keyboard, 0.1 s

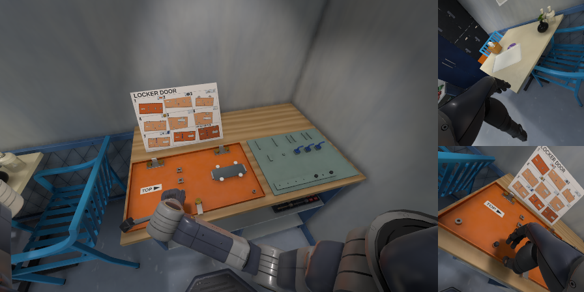R -165 603 244, 0 100 0, -26 0 97, 26, tips 15 28 124, 24 70 127, 7 66 125, -10 40 66, -22 39 59. L -606 445 -120, 0 100 0, 97 0 -25, 96, tips 15 12 123, 21 -106 124, 4 -106 125, -13 -107 122, -28 -104 102. Base. Camera 667, 0 73 68, 100 0 0

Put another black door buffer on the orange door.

R> d26 r8 w7 x1
